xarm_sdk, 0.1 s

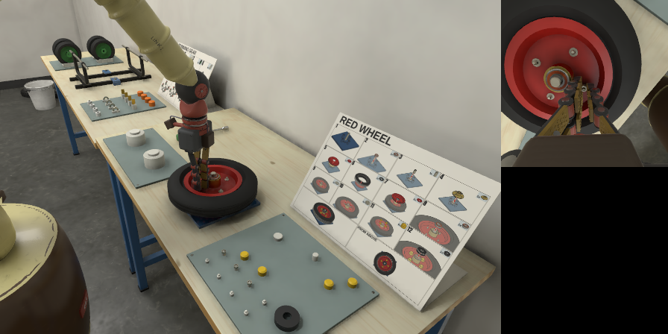R 487 247 65, 0 -1 -100, -58 -81 0, 7. Base. Camera 461 -579 612, 18 84 -52, 98 -19 3
arm.set_servo_cartesian([487.4, 246.5, 65.5, 179.9, -0.4, -35.5])
arm.set_gripper_position(43)
base.move(0.0, 0.0, 0.0)

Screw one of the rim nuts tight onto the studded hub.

arm.set_servo_cartesian([487.7, 246.5, 65.7, 180.0, -0.2, -45.5])
arm.set_gripper_position(0)
base.move(0.1, -0.2, 0.0)
